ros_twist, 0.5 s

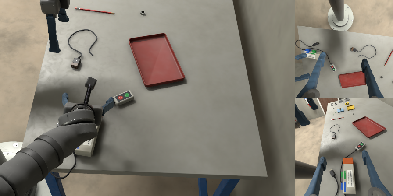R 418 -294 158, 31 70 -65, 89 -45 -6, 124. L 410 -71 243, 0 0 -100, 49 87 0, 124. Camera 254 -915 1056, 30 50 -81, 90 -43 7

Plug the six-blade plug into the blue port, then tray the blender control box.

right_twist: {linear: {x: -0.098, y: -0.008, z: -0.031}, angular: {x: -0.21, y: -0.03, z: 0.57}}
right_gripper: {position: 0.124}
left_twist: {linear: {x: 0.000, y: 0.000, z: 0.000}, angular: {x: 0.00, y: 0.00, z: 0.00}}
left_gripper: {position: 0.124}
